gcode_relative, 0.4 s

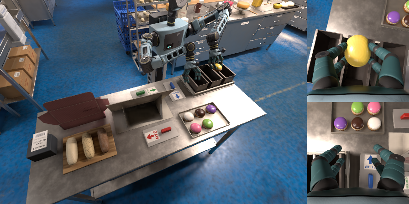R 520 -122 188, 55 -10 -83, -18 -98 1, 72, tips 19 -44 131, 19 44 131, -19 44 131, -19 -44 131. L 501 152 190, 58 0 -82, 0 -100 0, 45, tips 19 30 131, 19 -31 131, -19 -30 131, -19 30 131. Base. Camera 1006 -767 863, -52 34 -78, 53 85 2

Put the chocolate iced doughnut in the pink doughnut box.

T1 G91 G1 X-0.2 Y-1.1 Z-0.7 A0.0 B0.0 C0.0 S71.7
T2 G91 G1 X0.1 Y-1.3 Z0.1 A0.0 B0.0 C0.0 S41.7
